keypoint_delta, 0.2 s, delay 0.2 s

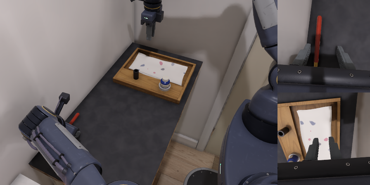R 56 515 826, 0 100 0, 42 0 91, 22. L -234 640 428, 3 87 50, 91 19 -38, 58. Base. Camera 667, 1 73 69, 100 -1 0

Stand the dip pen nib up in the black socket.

R500500500 L500507499498500501498499501 B500500500
